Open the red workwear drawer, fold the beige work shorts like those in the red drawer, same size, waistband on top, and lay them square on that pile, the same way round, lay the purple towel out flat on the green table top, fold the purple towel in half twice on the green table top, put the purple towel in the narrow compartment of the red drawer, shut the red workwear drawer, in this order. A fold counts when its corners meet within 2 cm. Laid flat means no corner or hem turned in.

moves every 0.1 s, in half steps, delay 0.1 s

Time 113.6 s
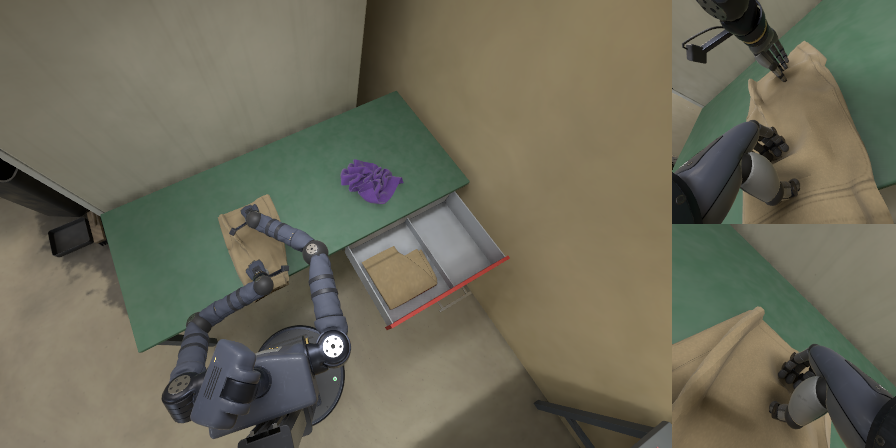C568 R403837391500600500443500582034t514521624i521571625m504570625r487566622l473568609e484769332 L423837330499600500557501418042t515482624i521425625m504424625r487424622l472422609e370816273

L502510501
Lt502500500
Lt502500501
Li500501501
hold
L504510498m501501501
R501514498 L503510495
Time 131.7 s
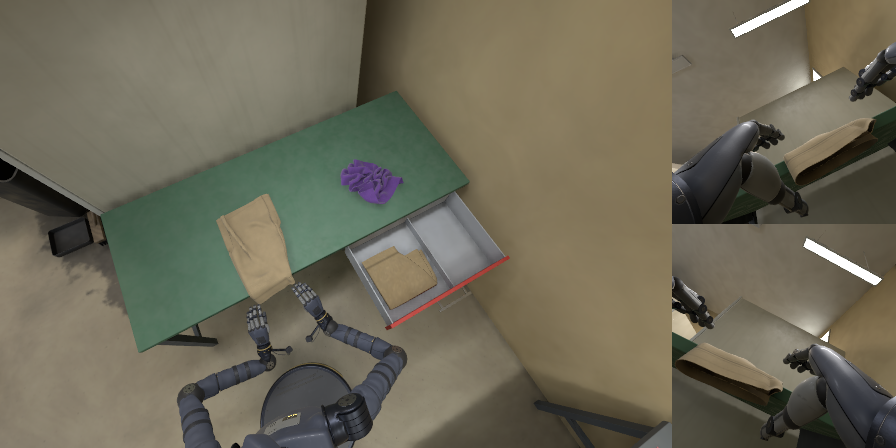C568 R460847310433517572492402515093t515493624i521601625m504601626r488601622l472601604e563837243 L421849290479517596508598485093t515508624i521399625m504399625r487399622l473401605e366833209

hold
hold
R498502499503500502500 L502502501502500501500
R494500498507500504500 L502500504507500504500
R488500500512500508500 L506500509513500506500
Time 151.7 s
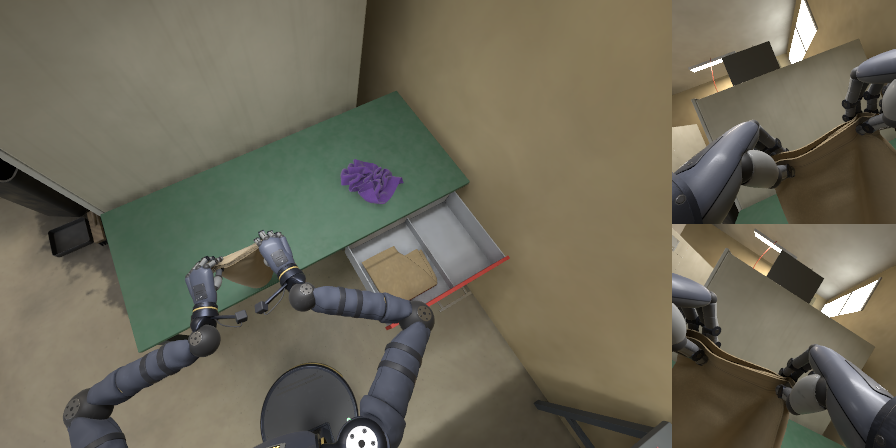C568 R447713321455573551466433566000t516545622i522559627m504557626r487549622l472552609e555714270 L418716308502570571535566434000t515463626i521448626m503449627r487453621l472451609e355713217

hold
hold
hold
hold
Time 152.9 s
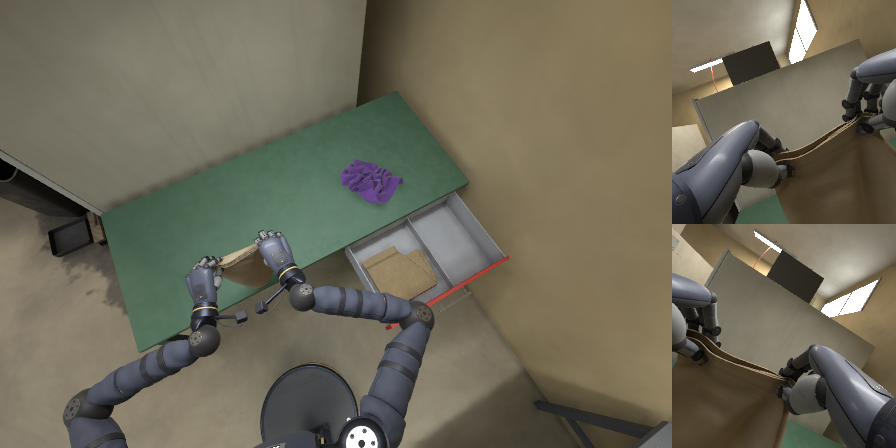C568 R447713321455573551466433566000t516545622i522559627m504557626r487549622l472552609e555714270 L418716308502570571535566434000t515463626i521448626m503449627r487453621l472451609e355713217

hold
hold
hold
hold
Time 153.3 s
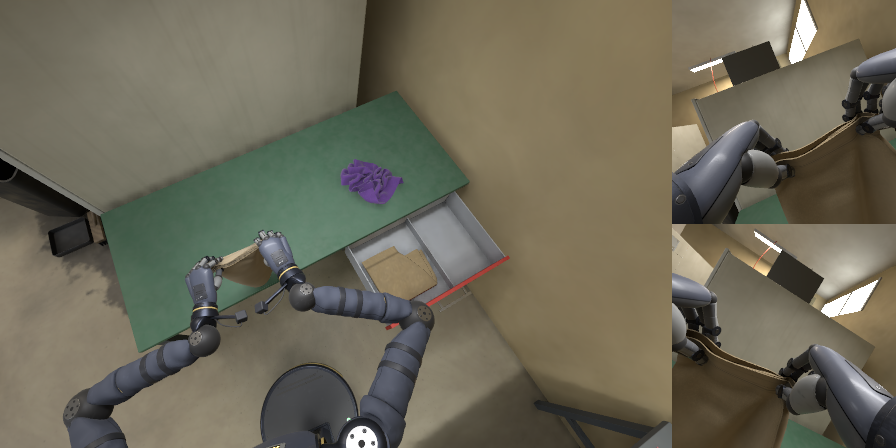C568 R447713321455573551466433566000t516545622i522559627m504557626r487549622l472552609e555714270 L418716308502570571535566434000t515463626i521448626m503449627r487453621l472451609e355713217

hold
hold
hold
hold
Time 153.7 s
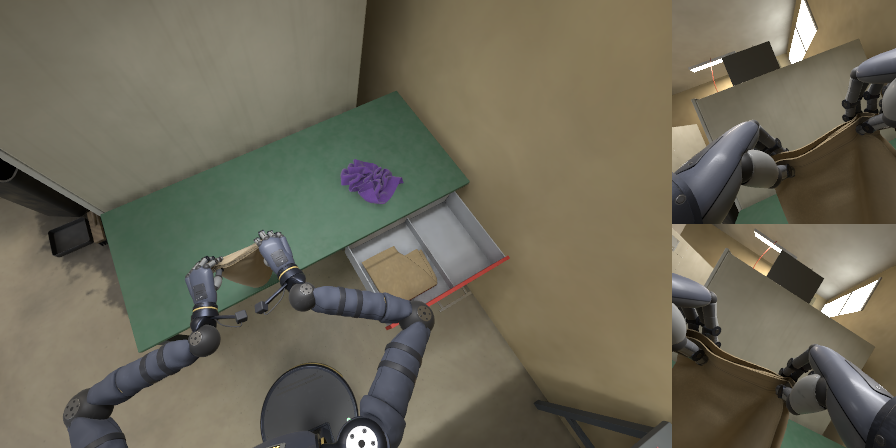C568 R447713321455573551466433566000t516545622i522559627m504557626r487549622l472552609e555714270 L418716308502570571535566434000t515463626i521448626m503449627r487453621l472451609e355713217

hold
hold
hold
hold
hold
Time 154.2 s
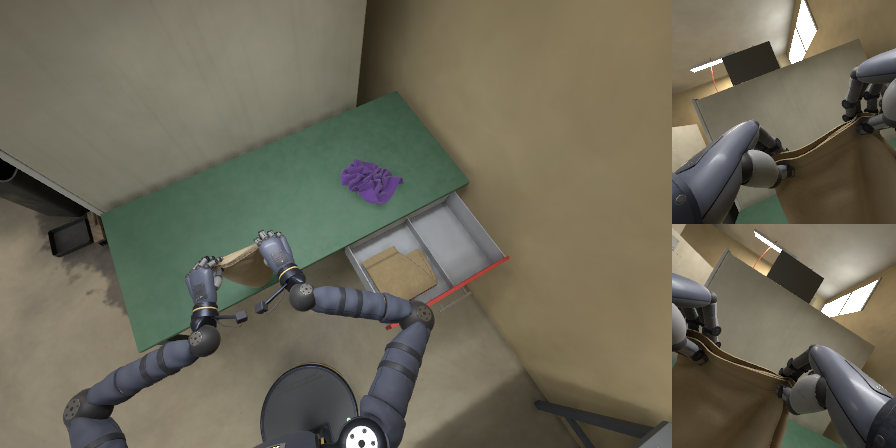C568 R447713321455573551466433566000t516545622i522559627m504557626r487549622l472552609e555714270 L418716308502570571535566434000t515463626i521448626m503449627r487453621l472451609e355713217

hold
hold
hold
hold
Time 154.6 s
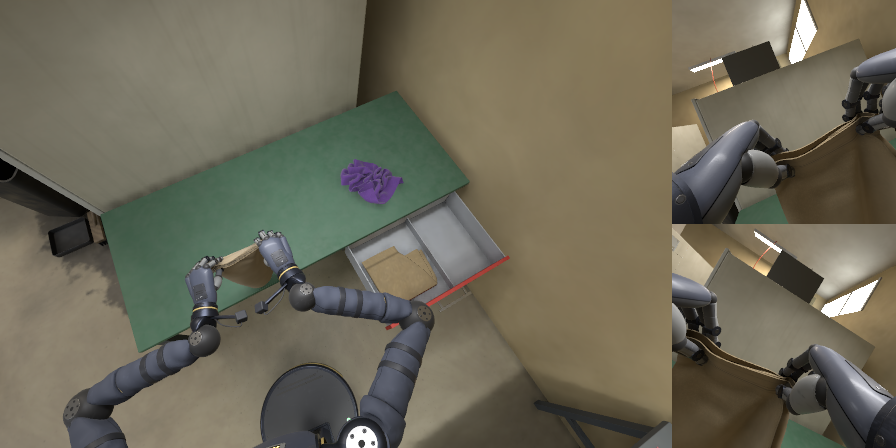C568 R447713321455573551466433566000t516545622i522559627m504557626r487549622l472552609e555714270 L418716308502570571535566434000t515463626i521448626m503449627r487453621l472451609e355713217

hold
hold
hold
hold
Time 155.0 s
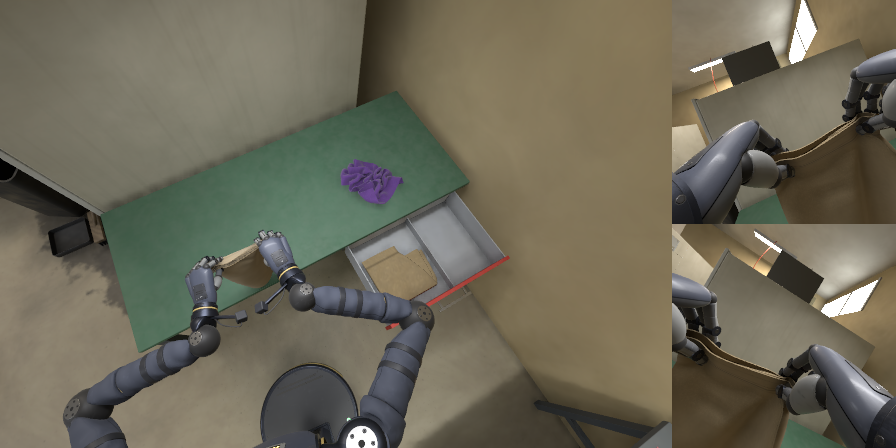C568 R447713321455573551466433566000t516545622i522559627m504557626r487549622l472552609e555714270 L418716308502570571535566434000t515463626i521448626m503449627r487453621l472451609e355713217

hold
hold
hold
hold
hold
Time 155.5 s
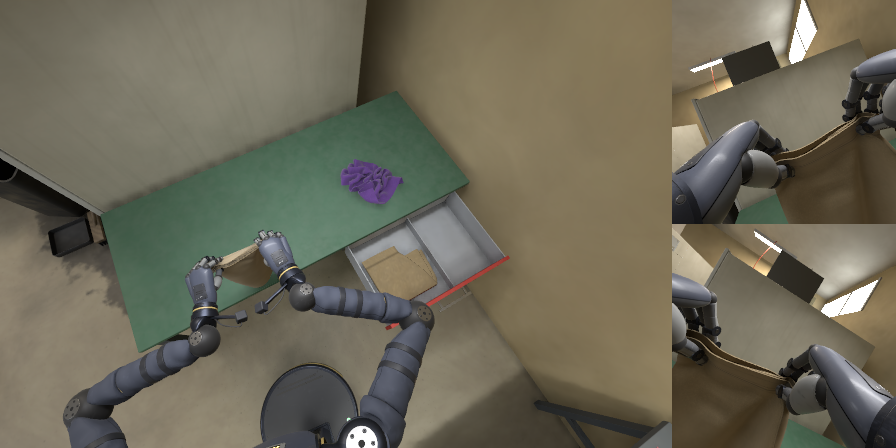C568 R447713321455573551466433566000t516545622i522559627m504557626r487549622l472552609e555714270 L418716308502570571535566434000t515463626i521448626m503449627r487453621l472451609e355713217

hold
hold
hold
hold
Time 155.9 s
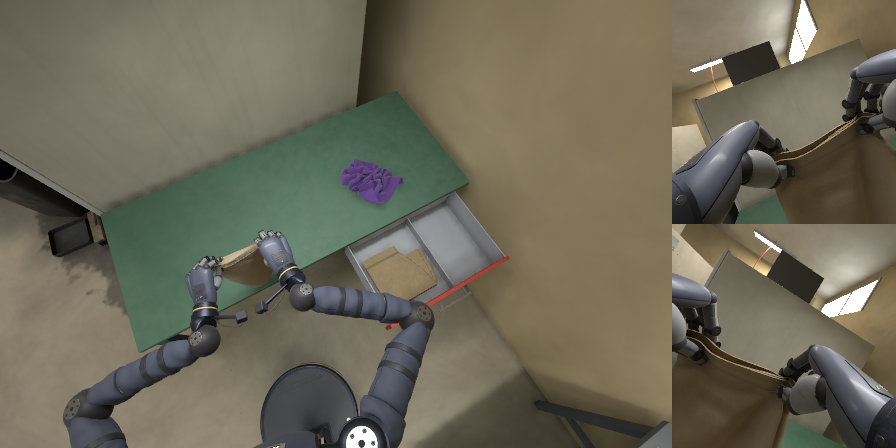C568 R447713321455573551466433566000t516545622i522559627m504557626r487549622l472552609e555714270 L418716308502570571535566434000t515463626i521448626m503449627r487453621l472451609e355713217

hold
hold
hold
B501500500
B508500500
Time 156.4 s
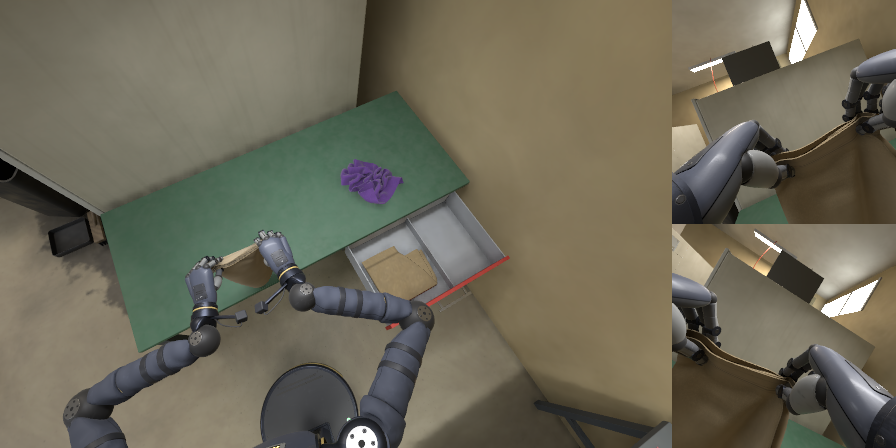C568 R447713321455573551466433566000t516545622i522559627m504557626r487549622l472552609e555714270 L418716308502570572535566434000t515463626i521448626m503449627r487453621l472451609e355713217

B521500500
B534500500
B544500500
B552500500
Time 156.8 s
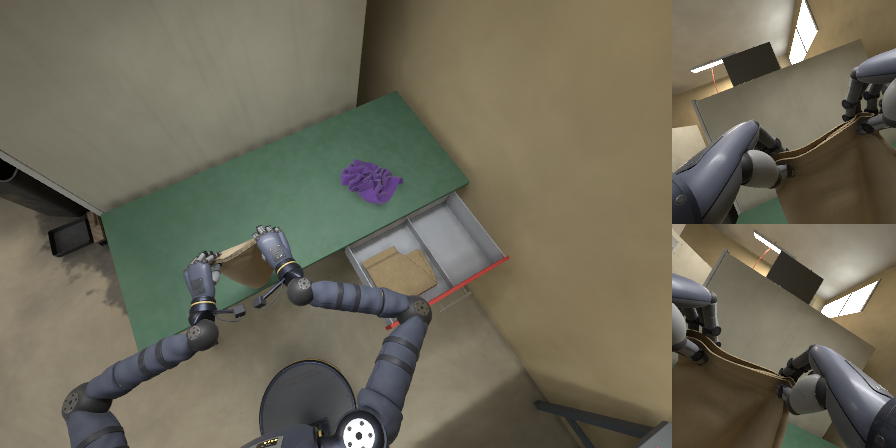C568 R444712329455573552466433566000t516545622i522559627m504557626r487549622l472552609e551714282 L414715316502569572535567434000t515463626i521448626m503449627r487453621l472451609e351713229

B558500500
B561500500
B559500500
B555500500
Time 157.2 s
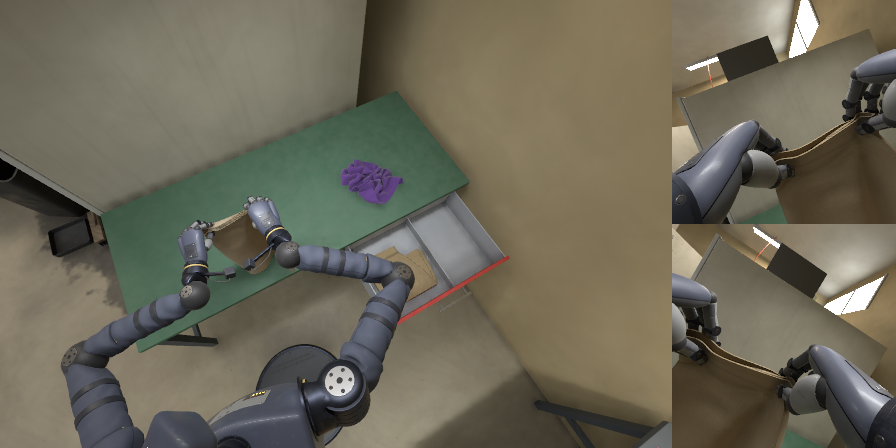C568 R434713354455573551466433566000t516545622i522559627m504557626r487549622l472552609e542714305 L405716341502570571535566434000t515463626i521448626m503449627r487453621l472451609e342713253

B548500500
B539500500
B527500501
B514500501
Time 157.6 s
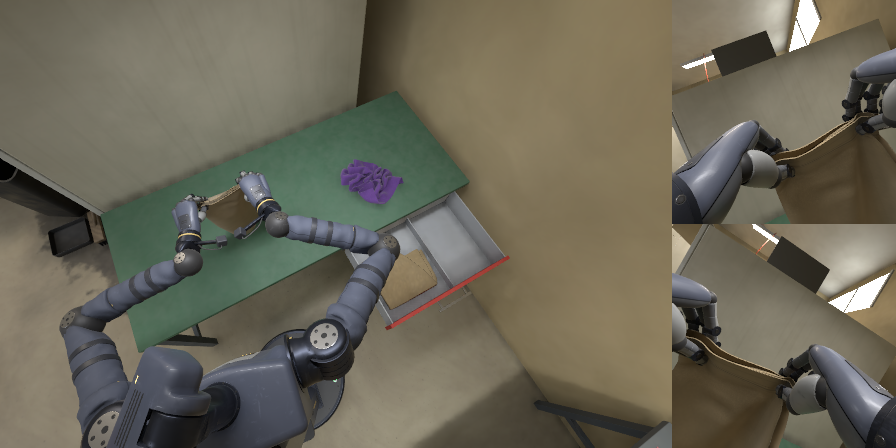C568 R427714373455574551466434567000t515545622i522559627m504557626r487549622l472552609e535714321 L397716360502570571535566434000t515463626i521448626m503449627r487453621l472451609e335713268

L504492486502500501500
hold
hold
L500500500
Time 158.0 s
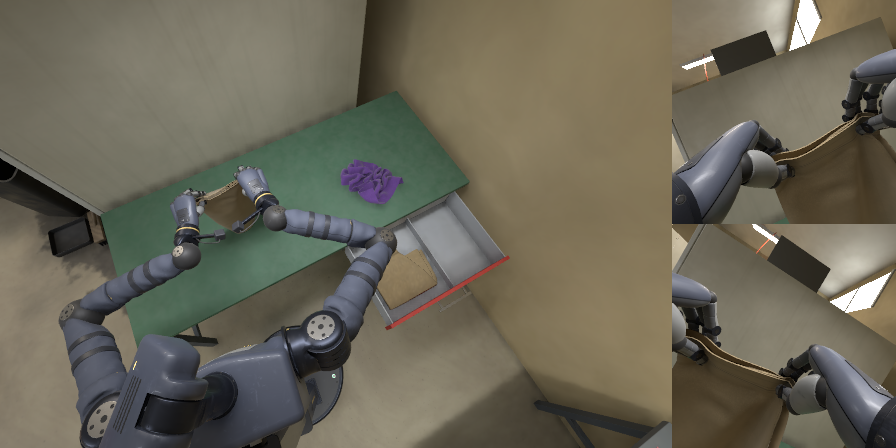C568 R427713373455573551466433566000t515545622i522559627m504557626r487549622l472552609e535714322 L397715360502570572535567434000t515463626i521448626m503449627r487453621l472451609e335713269

hold
hold
hold
hold
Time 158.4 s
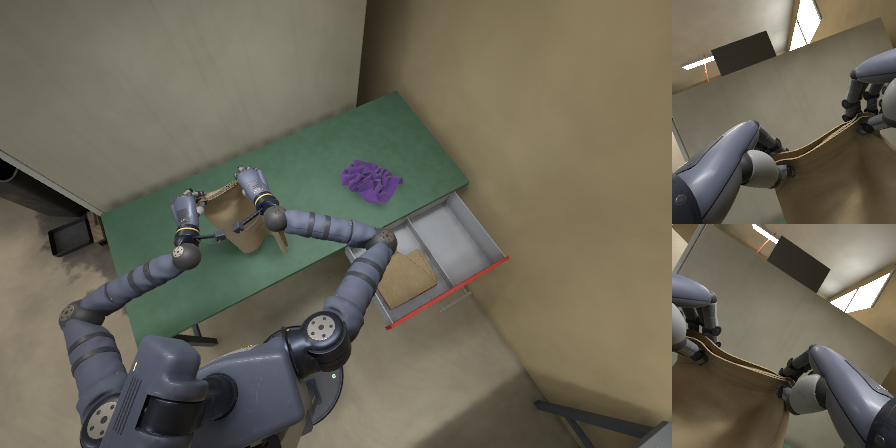C568 R426714374455573551466433566000t515545622i522559627m504557626r487549622l472552609e535714322 L397716361502570572535567434000t515463626i521448626m503449627r487453621l472451609e335713269

hold
hold
hold
hold
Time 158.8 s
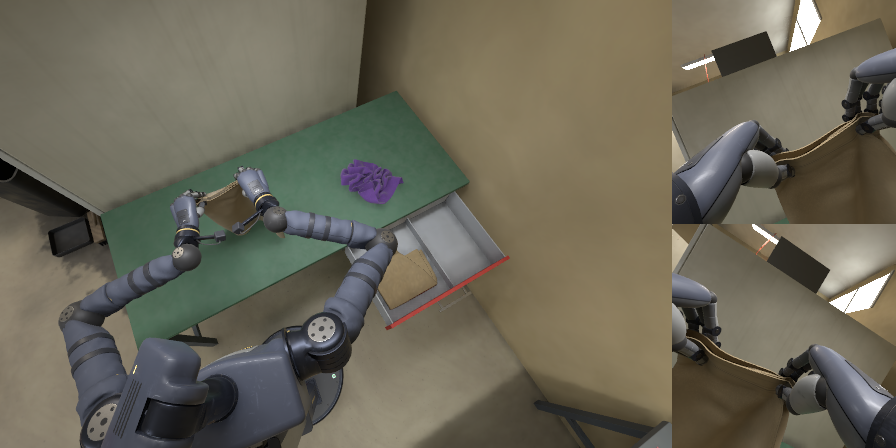C568 R427713373455573551466433566000t515545622i522559627m504557626r487549622l472552609e535714322 L397715360502570572535567434000t515463626i521448626m503449627r487453621l472451609e335713269

R499500502 L499500502
R501500503 L501498503
R503498507499500502500 L503498507499500502500
R503500514 L503498514
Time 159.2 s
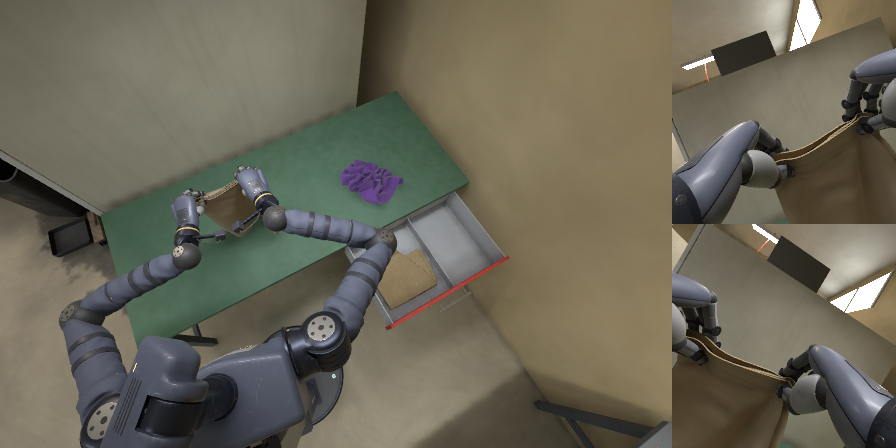C568 R426713374455573551466433566000t515545622i522559627m504557626r487549622l472552609e535714322 L397716361502570572535567434000t515463626i521448626m503449627r487453621l472451609e335713270

R503500521497500501500 L503498521497500501500
R503502525496500502500 L503498525497500501500
R502500530496500502500 L502496530496500502500
R502502534496500502500 L502498534494500501500
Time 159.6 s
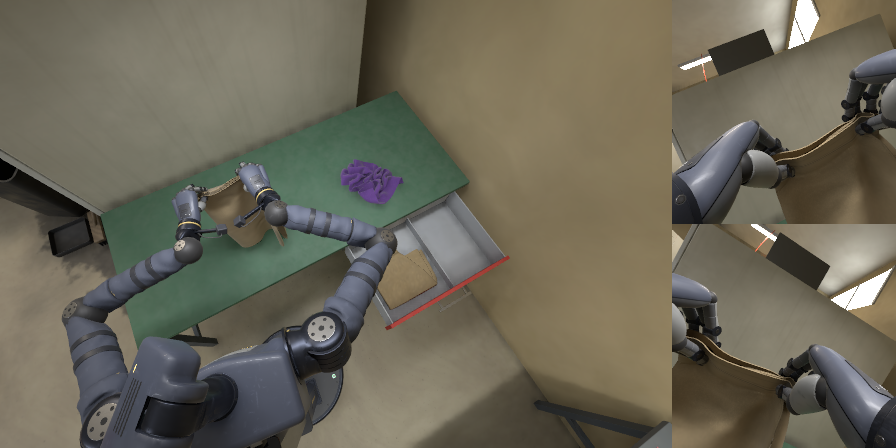C568 R427714379454574549467434568000t515545622i522559627m504557626r487549622l472552609e534714323 L397716366501571570534566433000t515463626i521448626m503449627r487453621l472451609e338712273

R504502538496500502500 L504496538494500501500
R504504541495498504500 L504496541495500504500e521484523
R505502544495498504500 L503496543495500504500e521480523
R505502544493500503500 L503498543496498502500e524480525
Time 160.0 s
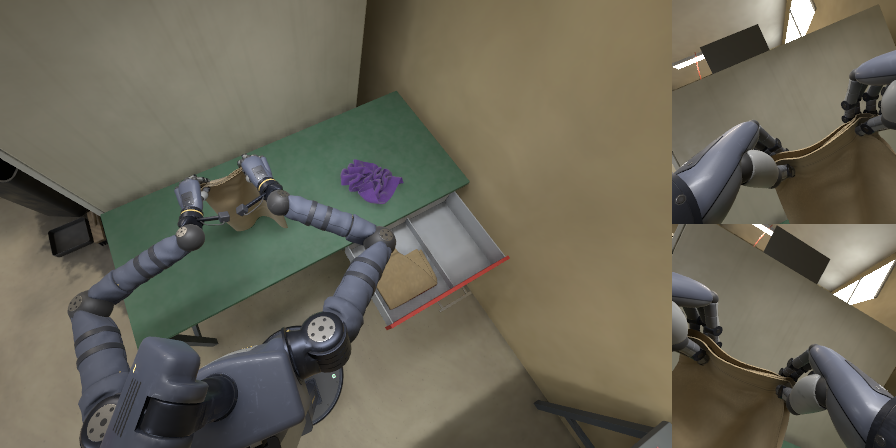C568 R427715388452575546468436570000t515545622i522559627m504557626r487549622l472552609e533713324 L398715374499574567532564430000t515463626i521448626m503449627r487453621l472451609e342709277

R504502541 L504496541496498502500e524484522
R504502541496500502500 L504496541493500503500
R504500541495500504500 L503496540493500503500
R503502543495500504500 L503496540496500502500
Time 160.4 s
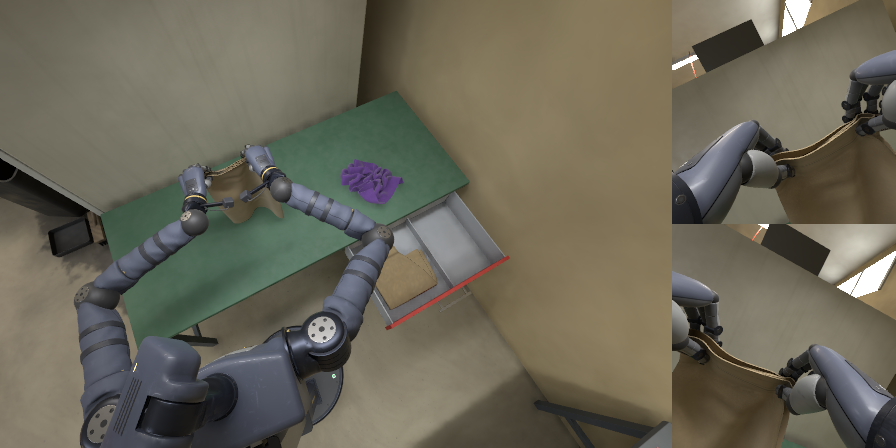C568 R428716397451576543469438572000t515545622i522559627m504557626r487549622l472552609e531711325 L399715384498577564532561428000t515463626i521448626m503449627r487453621l472451609e348705282

R503502543495500504500 L504496541496500502500
R504502541495500504500 L503496543495500504500
R504502538496500502500 L503496540495500504500
R504502538496500502500 L503496535496500502500
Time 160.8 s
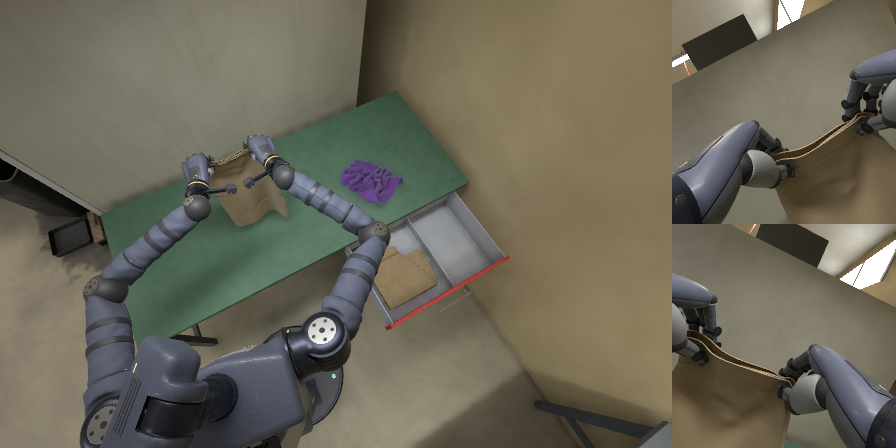C568 R429717406449576540470441575000t515545622i522559627m504557626r487549622l472552609e528709327 L399715393496579561530559425000t515463626i521448626m503449627r487453621l472451609e355703287

R503500533496500502500 L504496531497500501500
R503502525496500502500e492482509 L503496525497500501500
R501500520e493484507 L501498520497500501500e518482512
R502498516497500501500e492492505 L500498514499500502500e513486509
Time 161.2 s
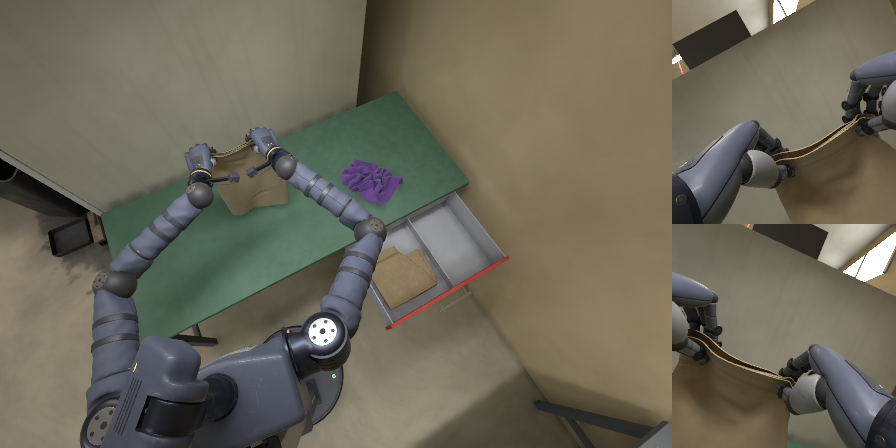C568 R429717413448576538471442576000t515545622i522559627m504557626r487549622l472552609e526706329 L400714400495581559530557424000t515463626i521448626m503449627r487453621l472451609e360700289

R501498510e493496503 L501496510499500502500
R501498506e497500501
Re500498500 L500498500
hold
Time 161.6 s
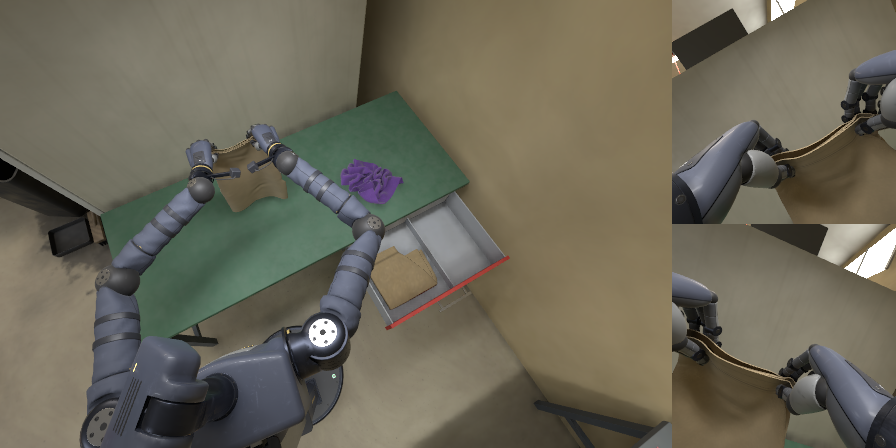C568 R430717415447577537471443577000t515545622i522559627m504557626r487549622l472552609e525706330 L400714402495581558529557423000t515463626i521448626m503449627r487453621l472451609e361699290

R501498498
hold
hold
hold
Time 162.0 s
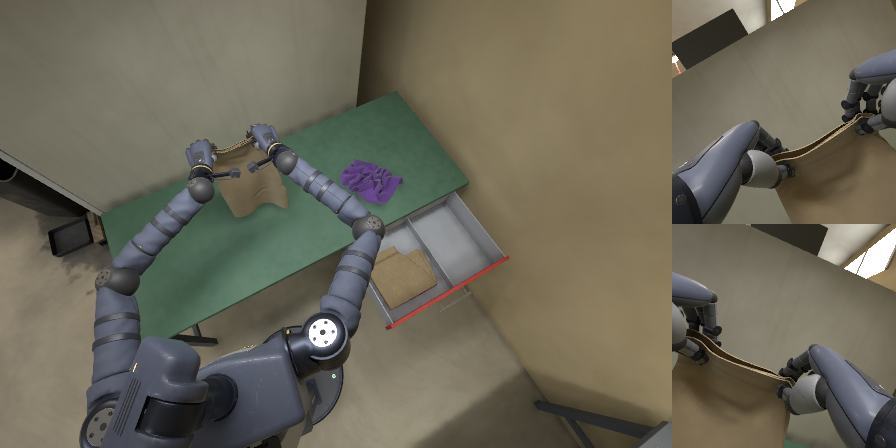C568 R430717415447577537471443577000t515545622i522559627m504557626r487549622l472552609e525706330 L400714402494581558529557423000t515463626i521448626m503449627r487453621l472451609e361699290

hold
hold
hold
hold
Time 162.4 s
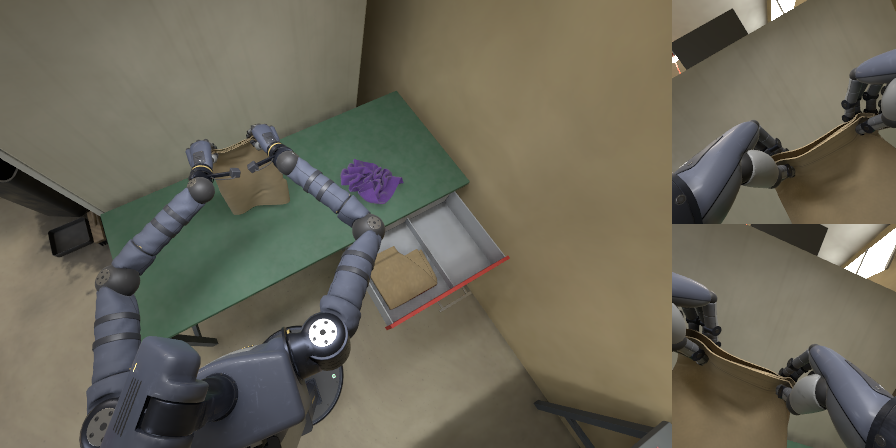C568 R430717415447577537471443577000t515545622i522559627m504557626r487549622l472552609e525706330 L400714402494581558529557423000t515463626i521448626m503449627r487453621l472451609e361699290

hold
hold
hold
hold
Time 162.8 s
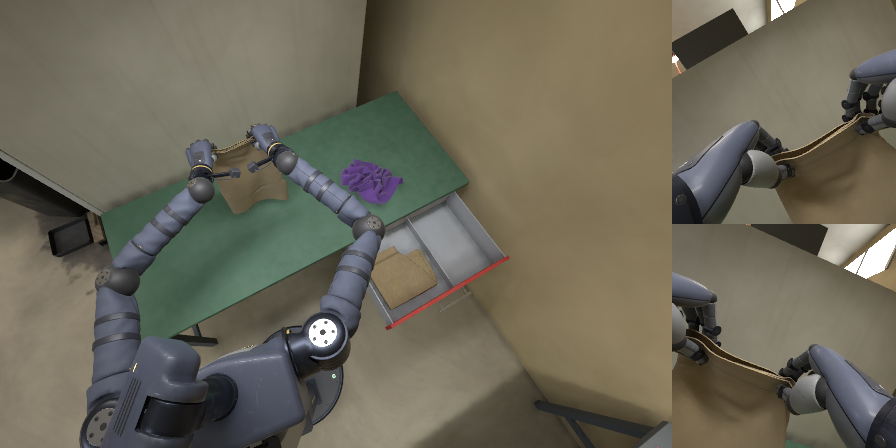C568 R430717415447577537471443577000t515545622i522559627m504557626r487549622l472552609e525706330 L400714402494581558529557423000t515463626i521448626m503449627r487453621l472451609e361699290

hold
hold
hold
hold
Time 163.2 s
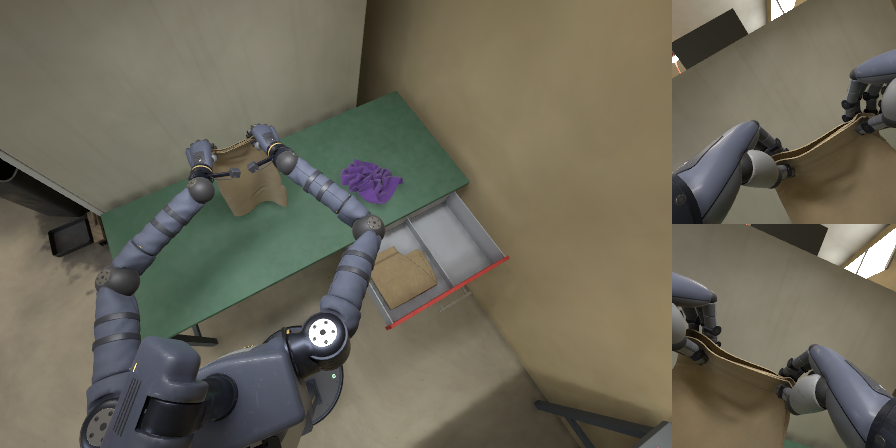C568 R430717415447577537471443577000t515545622i522559627m504557626r487549622l472552609e525706330 L400714402494581558529557423000t515463626i521448626m503449627r487453621l472451609e361699290

hold
hold
hold
hold
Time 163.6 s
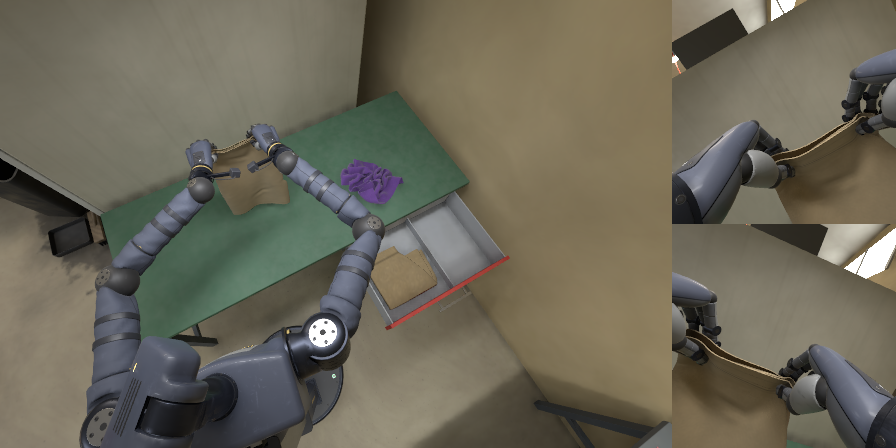C568 R430717415447577537471443577000t515545622i522559627m504557626r487549622l472552609e525706330 L400714402494581558529557423000t515463626i521448626m503449627r487453621l472451609e361699290

hold
hold
hold
hold
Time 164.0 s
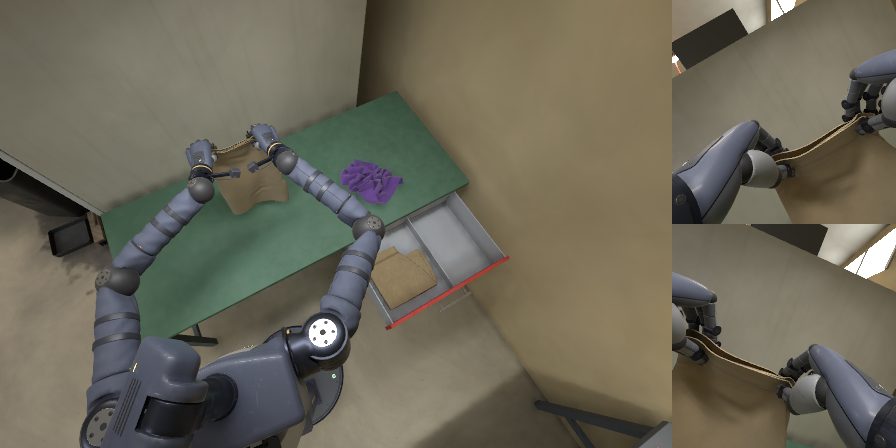C568 R430717415447577537471443577000t515545622i522559627m504557626r487549622l472552609e525706330 L400714402494581558529557423000t515463626i521448626m503449627r487453621l472451609e361699290

hold
hold
hold
hold
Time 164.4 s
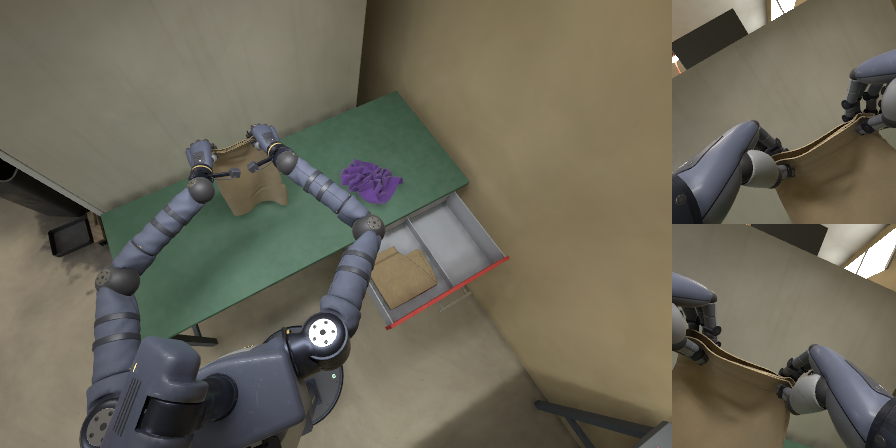C568 R430717415447577537471443577000t515545622i522559627m504557626r487549622l472552609e525706330 L400714402494581558529557423000t515463626i521448626m503449627r487453621l472451609e361699290

hold
hold
hold
hold
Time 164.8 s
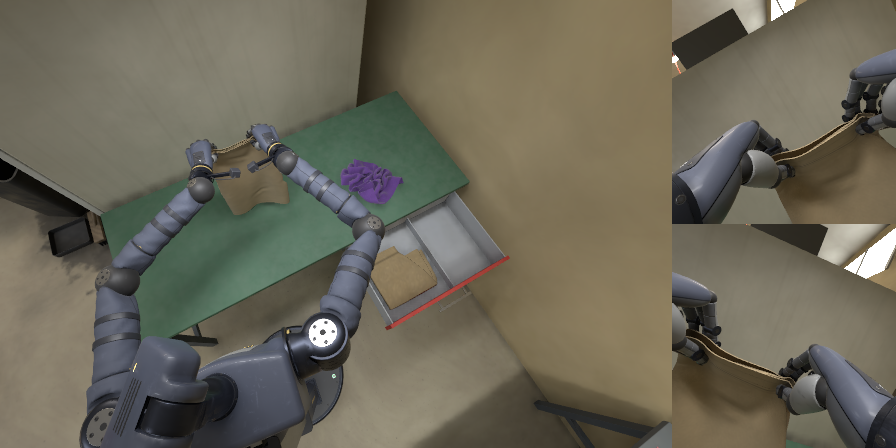C568 R430717415447577537471443577000t515545622i522559627m504557626r487549622l472552609e525706330 L400714402494581558529557423000t515463626i521448626m503449627r487453621l472451609e361699290

hold
hold
hold
hold
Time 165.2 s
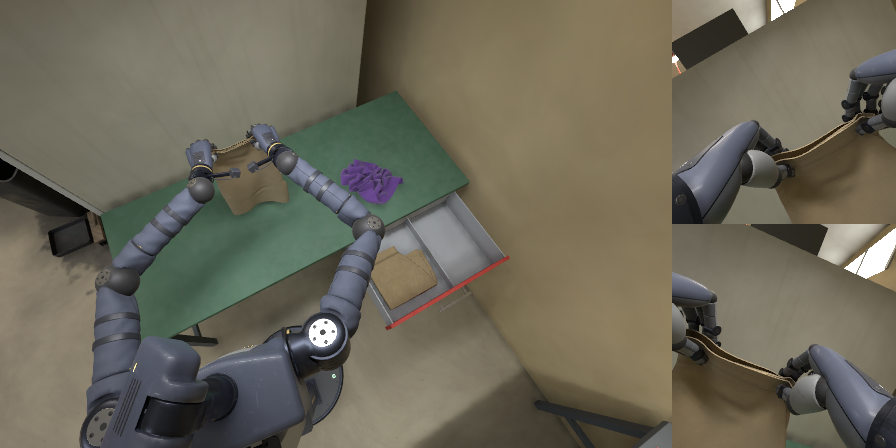C568 R430717415447577537471443577000t515545622i522559627m504557626r487549622l472552609e525706330 L400714402494581558529557423000t515463626i521448626m503449627r487453621l472451609e361699290

hold
hold
hold
L499498497
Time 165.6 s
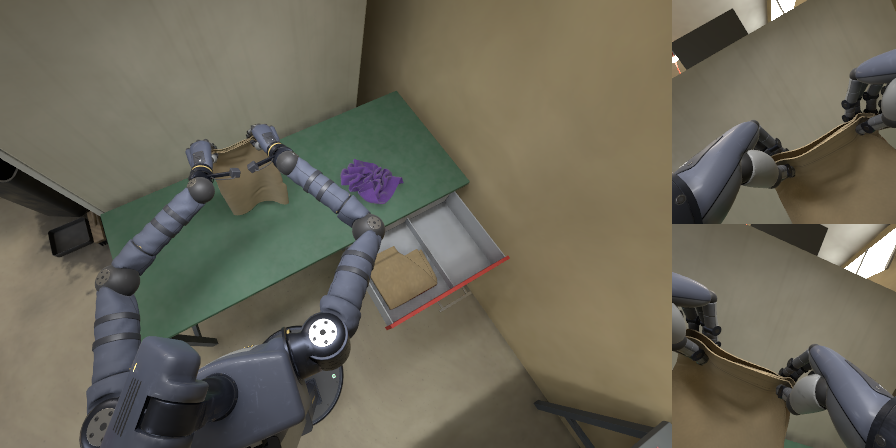C568 R430717415447577537471443577000t515545622i522559627m504557626r487549622l472552609e525706330 L400714402494581558529557423000t515463626i521448626m503449627r487453621l472451609e361699290

R500500496 L498500496
R497502493 L497504493
R494508491498500499500 L495510490498498499500
R492514487498500496500 L492516487498498496500
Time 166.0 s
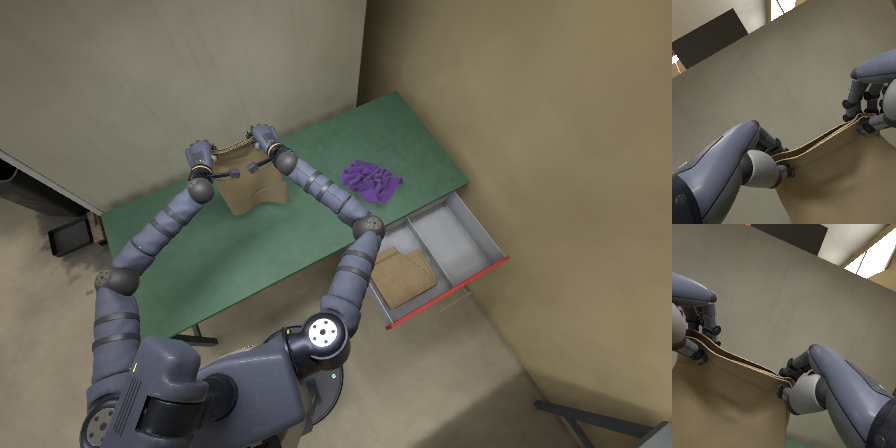C568 R429718415447577537471443577000t515545622i522559627m504557626r487549622l472552609e525706330 L400715401494581558529557423000t515463626i521448626m503449627r487453621l472451609e360700290

R489520483498498496500 L489522483496500495500
R487522480496498495500 L485528479496500495500
R486526474497500493500 L484532473497500493500
R484526470497500493500 L484532470497498493500
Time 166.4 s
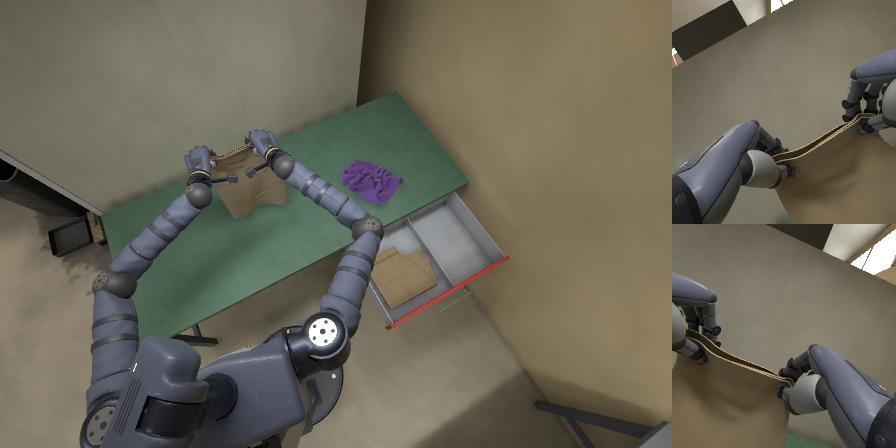C568 R427723411450579535469446578000t515545622i522559627m504557626r487549622l472552609e524709329 L397721397497583556532554422000t515463626i521448626m503449627r487453621l472451609e356704287

R483526467495498492500 L483532467495498492500
R481524466495498492500 L481530466495500492500
R481522466495500492500 L482528465495500492500
R481520464496500495500 L481526464494500494500e468512477
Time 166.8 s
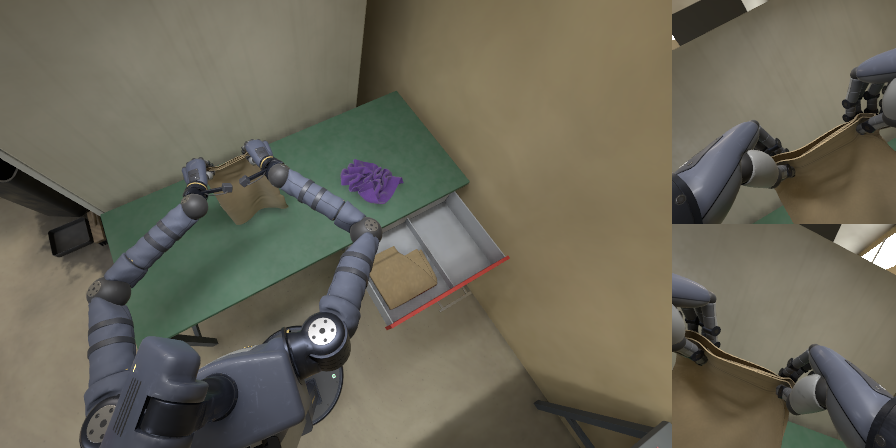C568 R423729404454583532465450579000t515545622i522559627m504557626r487549622l472552609e523711329 L394728391501584554535550421000t515463626i521448626m503449627r487453621l472451609e349709282

R482518462496498495500 L479524463496500495500e466510475
R480518461497498493500 L480522461496498495500e467510474
R480516461497500493500 L481522459495498492500
R480516461496500495500e492502502 L481522459495500492500
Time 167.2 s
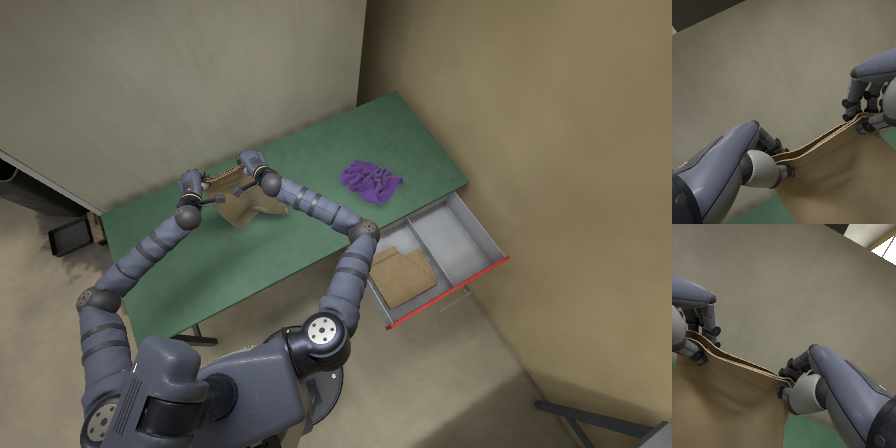C568 R419733397458586530463454580000t515545622i522559627m504557626r487549622l472552609e521714329 L390733383504586551538546420000t515463626i521448626m503449627r487453621l472451609e342712276

R481514459494500494500 L481520459496500495500
R482512458495500492500 L483518460496500495500
R485516457497498493500 L485520457496500495500
R487516458497498493500 L488520456497500493500
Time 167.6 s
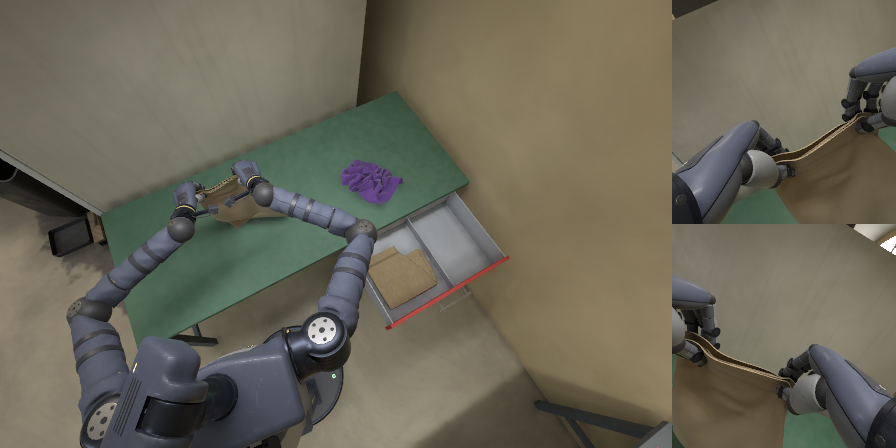C568 R415737388462588527461458582000t515545622i522559627m504557626r487549622l472552609e520715329 L386738374508587549540542419000t515463626i521448626m503449627r487453621l472451609e336715270

R489514457497500493500 L489520457495500492500
R492514457496500495500 L492518457494500494500
R497516457494500494500 L495520456494500494500
R499516457494500494500 L499520457494500494500e481506474
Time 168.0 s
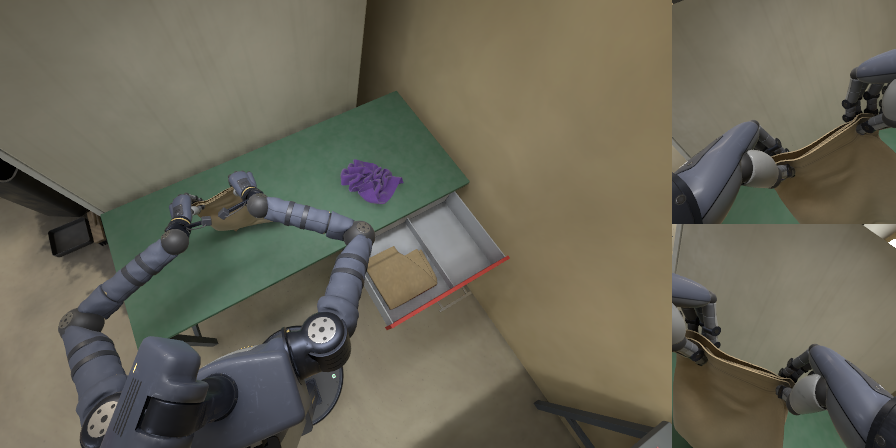C568 R413740379465590525459462583000t515545622i522559627m504557626r487549622l472552609e519717328 L384742365512588547542538418000t515463626i521448626m503449627r487453621l472451609e331718263

R501516455496498495500 L501520455e483504475
R501516455495498497500 L503518454495500497500
R502516456495500497500 L503518454493500496500
R505514456496500495500 L503518454493500496500
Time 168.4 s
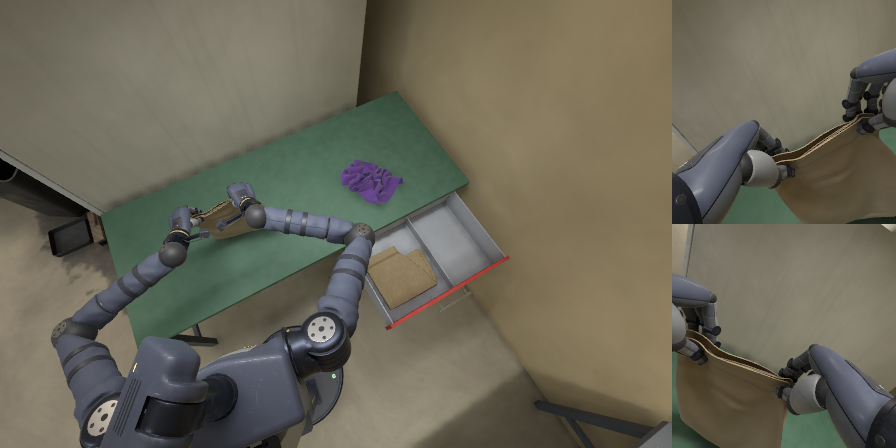C568 R413744369468592521458466584000t515545622i522559627m504557626r487549622l472552609e520719327 L384746355515589544543534416000t515463626i521448626m503449627r487453621l472451609e328719257

R505514456494500494500e504502498 L505516456496500495500
R507514457493500496500e506500499 L508516455496500495500
R508514455495500497500e507504497 L509516456495500497500
R511514454496500495500 L511518454495500497500
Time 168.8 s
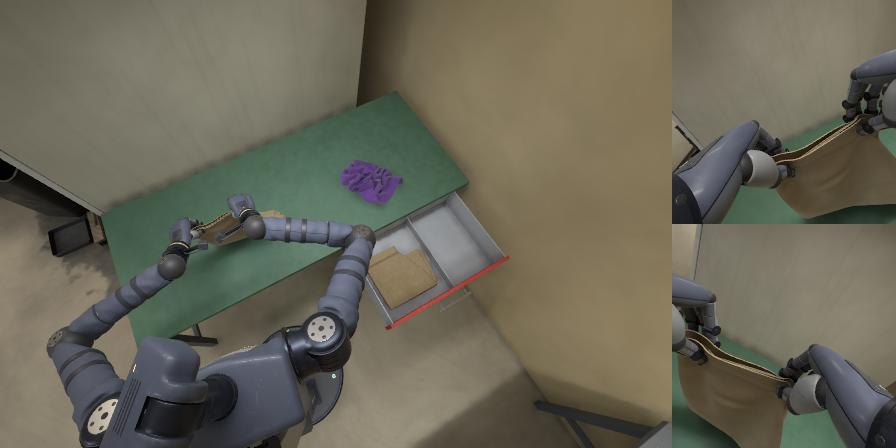C568 R415747360471594518457470585000t515545622i522558627m504557626r487549622l472552609e521720327 L386750345518589541544530416000t515463626i521448626m503449627r487453621l472451609e326722252

R514514457496500495500 L514516457495500497500
R516514458495500497500 L516514458493500496500e495504485
R517514459495498497500 L518514457493500496500e496502488
R519512460495498497500 L518514457495500497500e499508487
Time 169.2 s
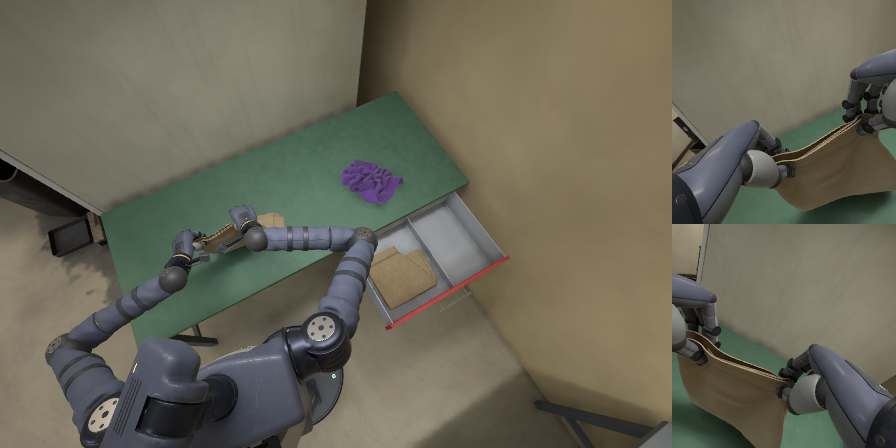C568 R418751350474595515456474586000t515545622i522558627m504557626r487549622l472552609e523721325 L389753336520590537545525414000t515463626i521448626m503449627r487453621l472451609e325723248

R520512458495500497500 L520516458495500497500e500512488
R520512458495500497500 L520514458e501510491
R522514459495500497500 L520512458497500498500
R522514459495500497500 L520514458494500498500
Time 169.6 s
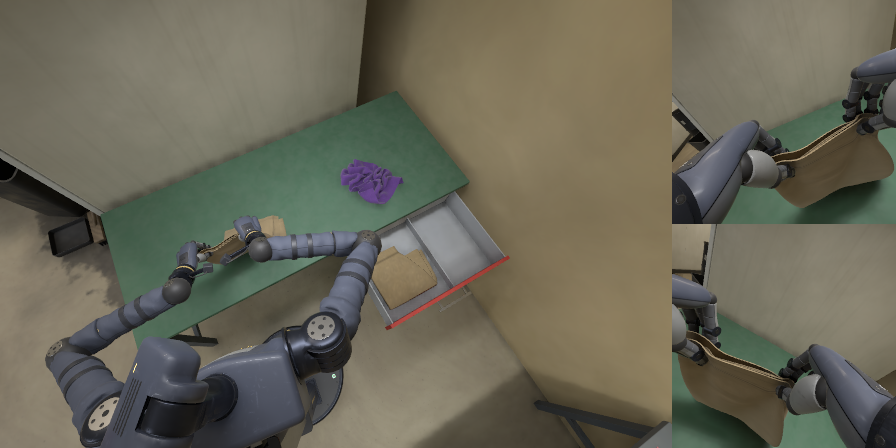C568 R422754342476596512455478587000t515545622i522558627m504557626r487549622l472552609e526723323 L393757327522591535546522414000t515463626i521448626m503449627r487453621l472451609e325726246

R520512458 L522514459494500498500
R520512458497500498500 L523512458495500497500
R522510459495500497500 L523512458
R522510459495500497500 L522510459497500498500
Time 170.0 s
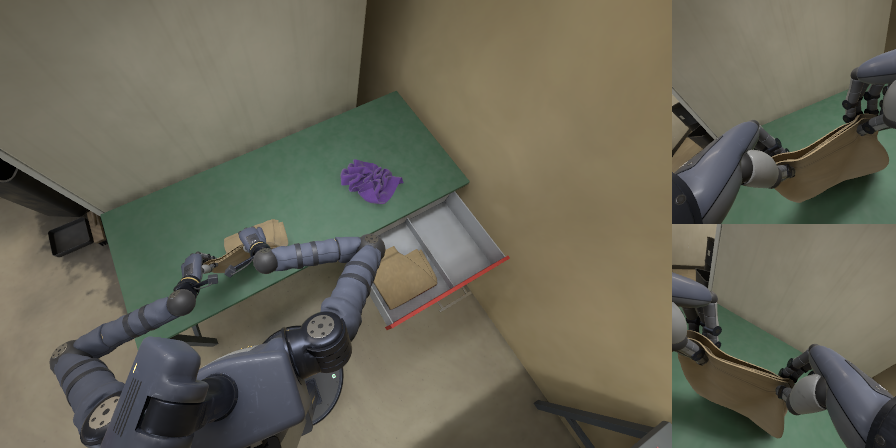C568 R426757333477597509455481587000t515545622i522558627m504557626r487549622l472552609e529725320 L398760318524592532546518413000t515463626i521448626m503449627r487453621l472451609e326729243

R521510461497500498500e513500492 L521510461494500498500e504512498
R518510464497500498500 L518510464e504508498
R514506471497500498500 L517508470497500498500e505508496
R511506476 L512506477e503508495
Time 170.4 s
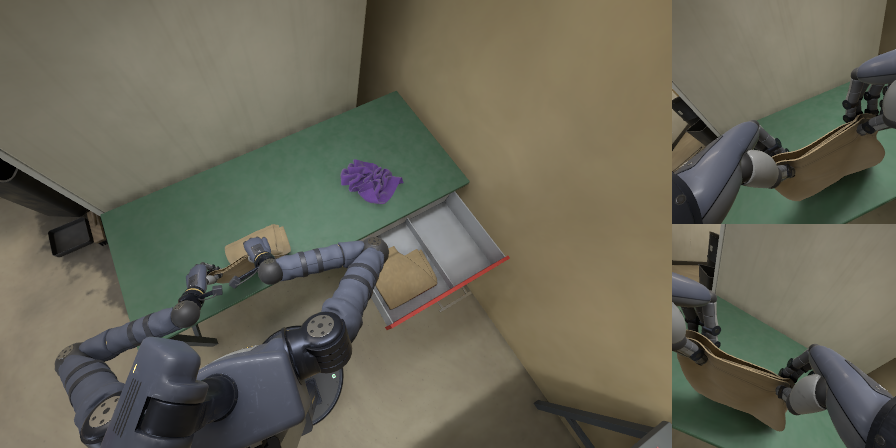C568 R431759325479597507455484588000t515545622i522558627m504557626r487549622l472552609e531726319 L402762310524592529546516413000t515463626i521448626m503449627r487453621l472451609e327732242

R508504484498500499500 L508502484e501506498
R505502492 L504502491
R502500497
L501500498
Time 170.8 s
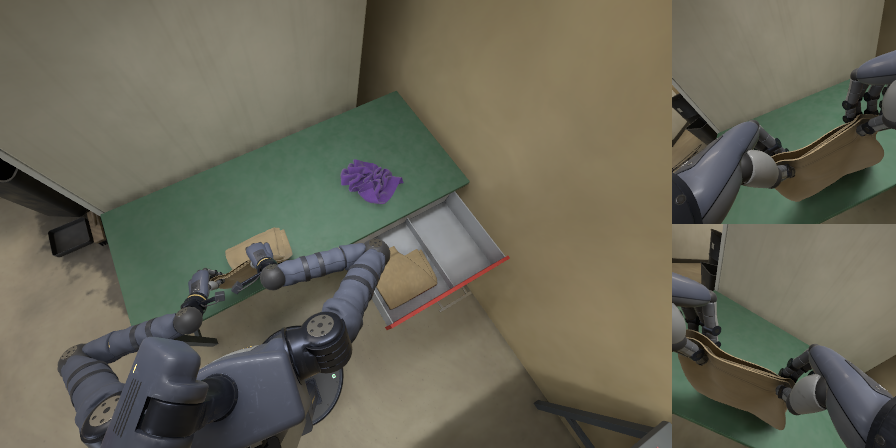C568 R432760322479598506455485588000t515545622i522558627m504557626r487549622l472552609e532726318 L403763307525592529547515413000t515463626i521448626m503449627r487453621l472451609e328733242

hold
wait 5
L500500500
R501510498e502510501 L500510500e500510500
R501526498e502526501 L500526500e500526500
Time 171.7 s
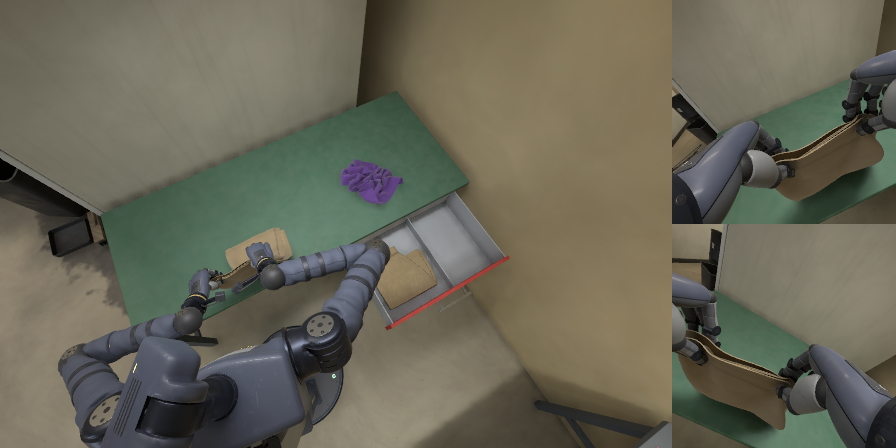C568 R432760322479598506455485588000t515545622i522558627m504557626r487549622l472552609e532727318 L403764307525592529547515413000t515463626i521448626m503449627r487453621l472451609e328733242

R500542500e501540498 L501542498e499540497
R500550500e503544495 L500552500e500544496
R500546500e502542497 L500546500e499542497
R500538500e502538501 L498540499e498540499
